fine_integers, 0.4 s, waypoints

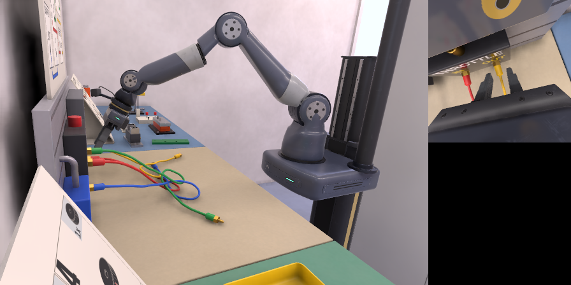R 713 -209 943, 50 -2 -87, -4 -100 0, 32. Base. Camera 755 705 1209, -42 -86 -27, -90 42 7
71278,-20869,94252,30255,-592,8060,3185,0,0,0

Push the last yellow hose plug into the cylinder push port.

65930,-20931,97587,28364,-7042,7551,4085,8,2,0
